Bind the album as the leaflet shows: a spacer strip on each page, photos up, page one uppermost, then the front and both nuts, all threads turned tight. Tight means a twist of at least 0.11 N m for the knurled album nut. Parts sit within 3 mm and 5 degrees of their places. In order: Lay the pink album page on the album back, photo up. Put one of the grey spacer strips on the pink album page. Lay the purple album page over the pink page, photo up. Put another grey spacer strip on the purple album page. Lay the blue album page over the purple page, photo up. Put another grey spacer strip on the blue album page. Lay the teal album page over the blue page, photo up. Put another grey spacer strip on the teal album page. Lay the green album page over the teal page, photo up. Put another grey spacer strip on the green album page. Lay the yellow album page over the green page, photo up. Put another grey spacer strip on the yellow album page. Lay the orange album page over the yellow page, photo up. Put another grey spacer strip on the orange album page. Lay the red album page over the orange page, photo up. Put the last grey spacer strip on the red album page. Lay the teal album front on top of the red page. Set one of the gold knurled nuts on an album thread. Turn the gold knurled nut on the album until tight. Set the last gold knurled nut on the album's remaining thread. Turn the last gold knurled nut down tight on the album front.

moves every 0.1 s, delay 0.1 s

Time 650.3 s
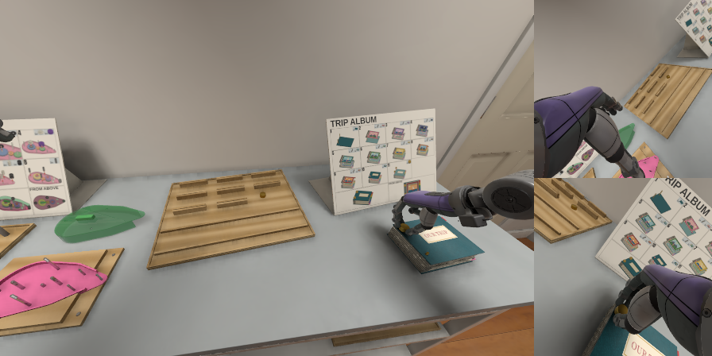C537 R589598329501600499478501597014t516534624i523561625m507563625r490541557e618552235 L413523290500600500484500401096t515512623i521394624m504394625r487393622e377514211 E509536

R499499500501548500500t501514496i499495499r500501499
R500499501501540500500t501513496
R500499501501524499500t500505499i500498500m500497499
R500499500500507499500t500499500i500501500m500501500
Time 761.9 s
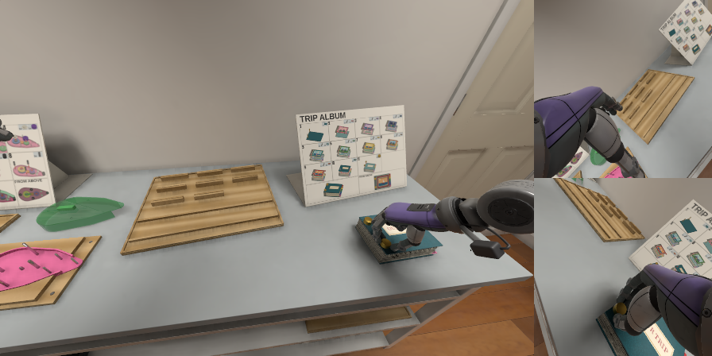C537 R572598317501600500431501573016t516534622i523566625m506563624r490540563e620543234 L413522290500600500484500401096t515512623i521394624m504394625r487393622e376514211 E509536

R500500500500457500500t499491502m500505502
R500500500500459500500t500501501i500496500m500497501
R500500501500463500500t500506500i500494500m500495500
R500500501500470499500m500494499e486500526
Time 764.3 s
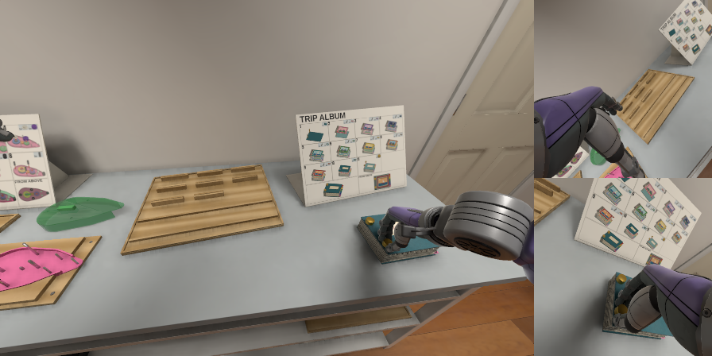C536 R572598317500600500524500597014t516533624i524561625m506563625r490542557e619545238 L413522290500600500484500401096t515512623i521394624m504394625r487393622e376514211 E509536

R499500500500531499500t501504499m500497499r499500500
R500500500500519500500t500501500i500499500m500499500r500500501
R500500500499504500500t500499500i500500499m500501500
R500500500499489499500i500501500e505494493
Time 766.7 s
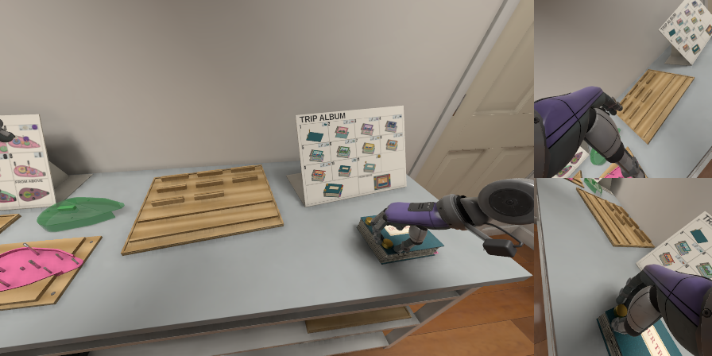C536 R573598317501600500422500562025t515527625i524566625m506567626r490541563e620544236 L413523290500600500484500401096t515512623i521394624m504394625r487393622e376514211 E509536

R500501500500452500500t500503500m500497500r500500502e484506538
R499500501500468500500t500505500i500495500m500495500r500500501
R500500501500488500500t499503500i500495500m500495500
Rt499499500i500497500m500495500
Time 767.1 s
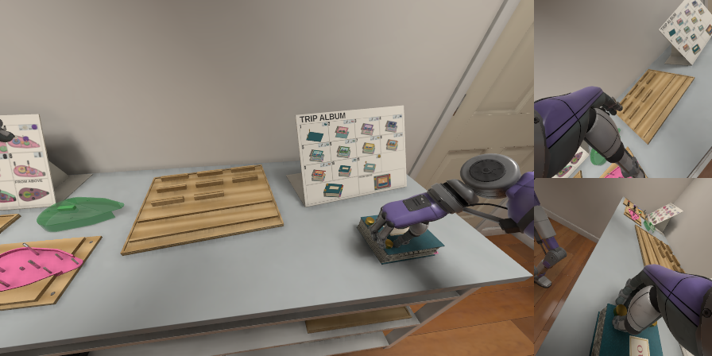C537 R573598317500600500400500509018t516530625i524563626m506563626r490540566e615546248 L413523290500600500484500401096t515512623i521394624m504394625r487393622e376514211 E509536

Rt500504499i499497499m500498499
Rt501514496i499493498m500494497r500500498
Rt502520494i499491497m500493496r500500497
Rt502518494r500500497
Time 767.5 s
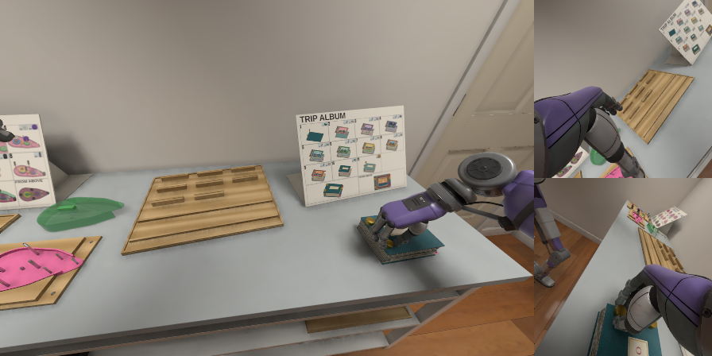C536 R573598318500600500400500507015t515531624i524562626m506561625r490540566e614546249 L413523290500600500484500401096t515512623i521394624m504394625r487393622e376514211 E509536

Rt502518494i498490497m499492497r500500497
Rr500500497
Rr500500497
hold
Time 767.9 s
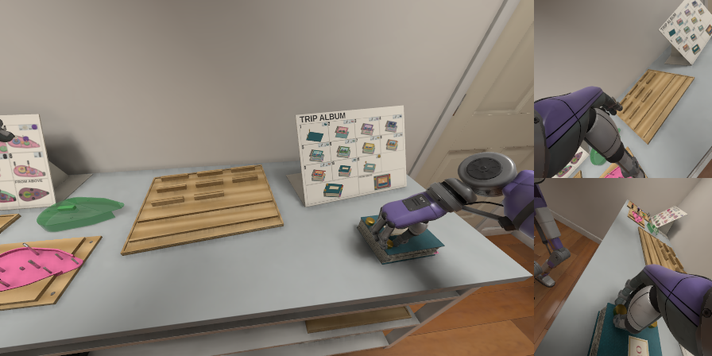C536 R573598318500600500400500508013t515533624i524561626m506560625r490540561e614546249 L413523290500600500484500401096t515512623i521394624m504394625r487393622e376514211 E509536

Rr500501497
hold
R500502500
R500504500r500501498
R500506500t503518494
Rt503521493i498488496m500491496r500501499
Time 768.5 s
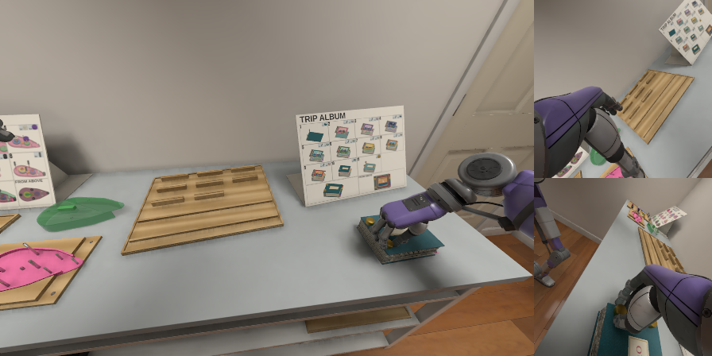C536 R573598318500600501400500508013t515533624i524561626m506560625r490542557e614546249 L413523290500600500484500401096t515512623i521394624m504394625r487393622e376514212 E509536

R500505499499502500500t503523491i498487495m500490495r500501499
R500504499499504500500t503524491i497486495
R500504499500509500500
R500504499500515500500t504524491
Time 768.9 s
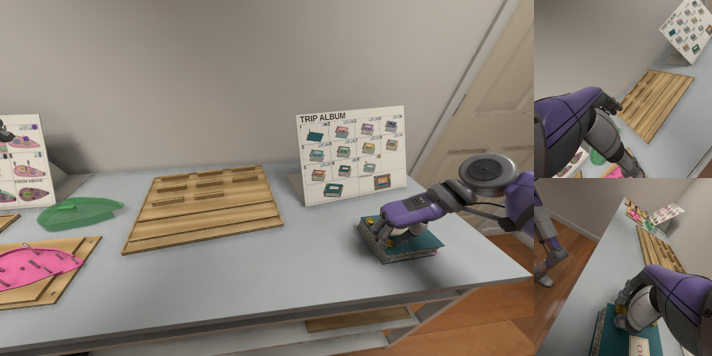C536 R573598318500600500401500512013t514533624i524561626m506560625r490543555e615546248 L413523290500600500484500401096t515512623i521394624m504394625r487393622e376514211 E509536

R500503499500518500500
R500503500500519500500
R500503500500520501500
R500503499500520501500t507524491i498487495
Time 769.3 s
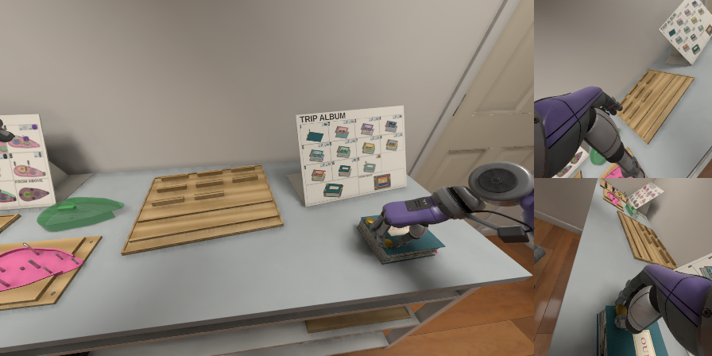C536 R573598318501600500407501538013t513533624i523561626m506560625r490543555e617545242 L413523290500600500484500401096t515512623i521394624m504394625r487393622e376514211 E509536

R500504499500519501500
R500504499500519500500
R500504499500519500500
R500503499500519501500t509524491m499489495
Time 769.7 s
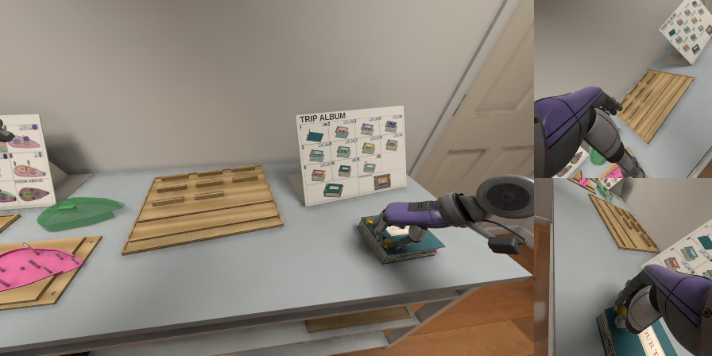C536 R573598318501600500422501562012t512533624i524561625m506560625r490543555e619544237 L413523290500600500484500401096t515512623i521394624m504394625r487393622e376514212 E509536

R500503499500519501500
R500503499500518501500
R500503500500512500500
hold
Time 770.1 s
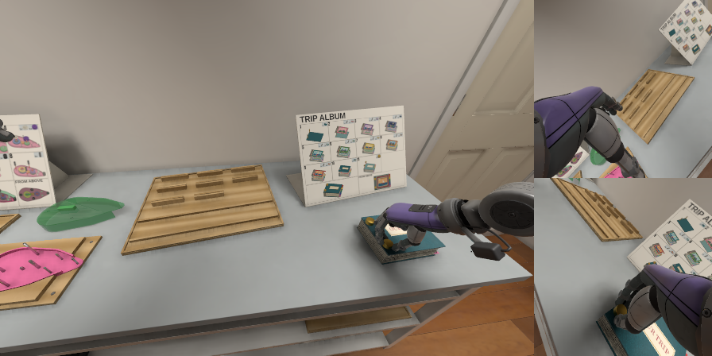C536 R573598317500600501440500580012t513533624i524561625m505560625r490543555e621543233 L413523290500600500484500401096t515512623i521394624m504394625r487393622e376514211 E509536

hold
hold
R500503499
R500501500500497500500t504513496i499493498m500495498
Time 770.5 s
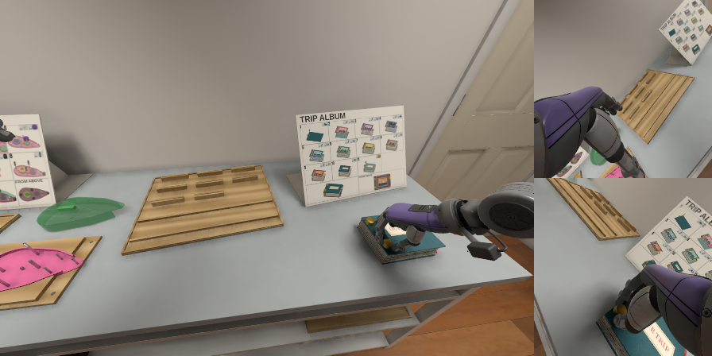C536 R573598317501600500442500581012t514533624i524561625m505560625r490543555e621543233 L413523290500600500484500401096t515512623i521394624m504394625r487393622e376514211 E509536

R500502500499492500500t500499500i500499500m500499500
R500502500499488501500i500501500m500501500
R500501499500487501500t499499500i500502500m500502500
R500499499500488500500t499498500i500502500m500503500
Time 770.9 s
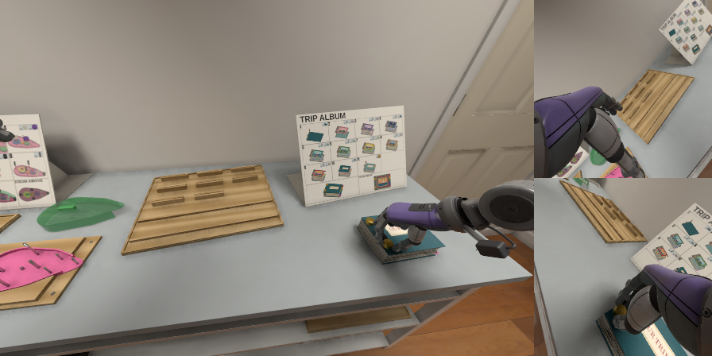C536 R573598317500600500432500573016t515531624i524563626m505561625r490543555e620543234 L413523290500600500484500401096t515512623i521394624m504394625r487393622e376514211 E509536

R500498500500490500500t499497500i500502500m500503500
R500498501500494500500t499495500i500504500m500505500r500499504
Rt500496500m501504500r500499505
Rt500498500i500502500r500499505
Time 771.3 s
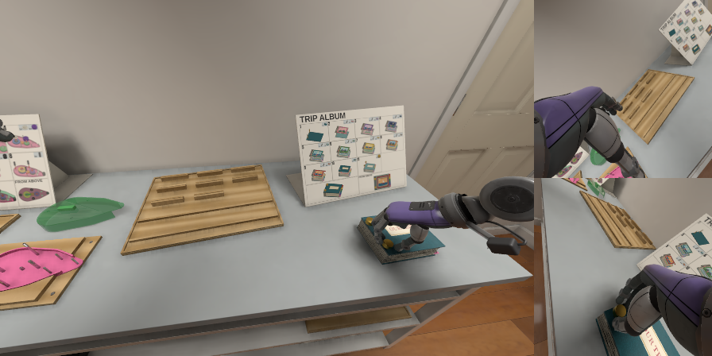C537 R573598317500600500424500565024t514527624i524566626m505566625r490542558e620544235 L413523290500600500484500401096t515512623i521394624m504394625r487393622e376514211 E509536

Rr500499506
Rr500499505
R500500500500489500500i500499500r500499504
R501501499500471500500
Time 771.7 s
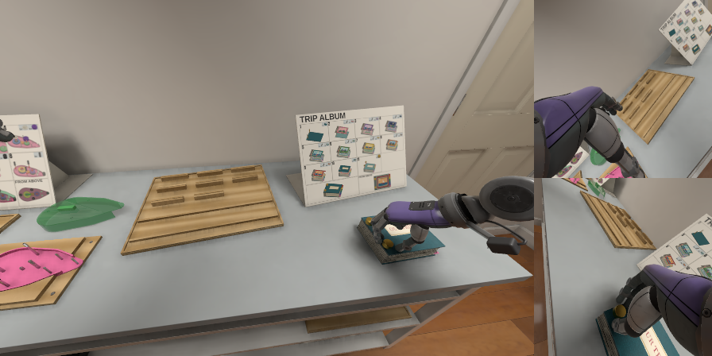C536 R573598317500600500422500563026t514526624i524568626m506567625r490541565e620544236 L413523290500600500484500401096t515512623i521394624m504394625r487393622e376514211 E509536

R501502499500460500500t501502500i500497500m500499500
R501501500500459500500t501510498i499494499m500495499r500500499
R500500501500469500500t500505500i500494500m500495500r500500501e488502526
R499500501500486500500t500503500i500498499m500495500r500500501
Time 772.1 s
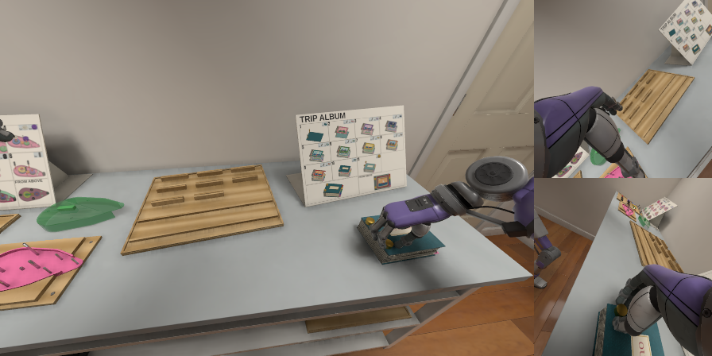C537 R573598317500600501401500513018t515531624i524564626m506565625r490540565e616547245 L413523290500600500484500401096t515512623i521394624m504394625r487393622e376514211 E509536

R500500500i500497499m500499500
Rt501511497i499494498m500497498r500500498
Rt502520493i498490497m500493496r500500497
Rt502521492i498488496m500491496r500500497
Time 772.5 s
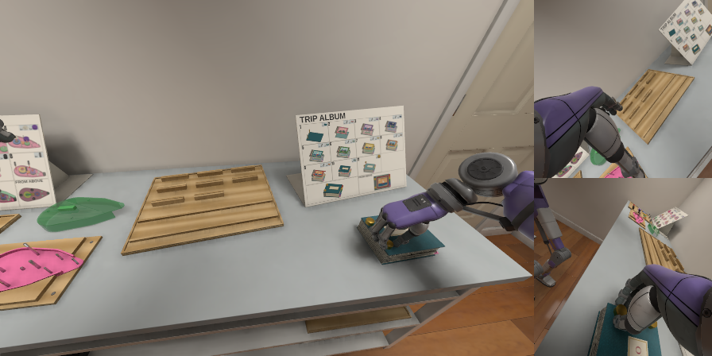C536 R573598317500600501400500506015t515533624i524562625m506563625r490540565e614547248 L413523290500600500484500401096t515512623i521394624m504394625r487393622e376514211 E509536

Rt502521492i498487496m500490496r500500497
Rr500500497
Rm499490496r500500497
Rr500500497
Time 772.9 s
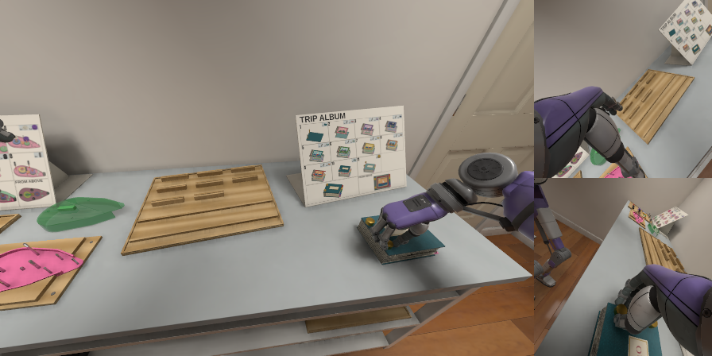C537 R573598317500600500400500507013t515534623i524561625m507562625r490540561e614547248 L413523290500600500484500401096t515512623i521394624m504394625r487393622e376514211 E509536

hold
R500500500t503521492r500501497
R500502500
R500504500
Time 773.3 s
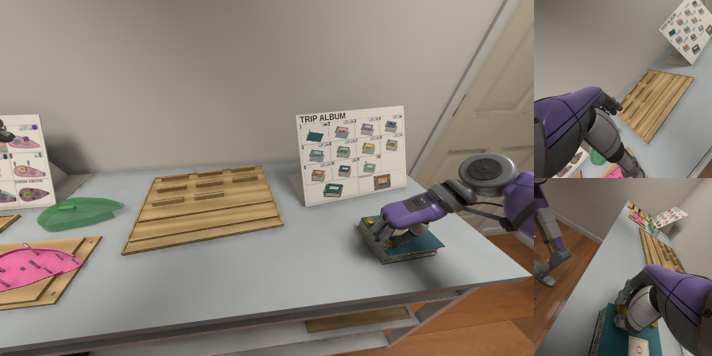C537 R573599317500600500400500507012t515534623i524561625m506562624r490541558e614547248 L413523290500600500484500401096t515512623i521394624m504394625r487393622e376514211 E509536

R500506500499501500500r500501499
hold
R500505500500502499500
R500505500500507499500r499501499
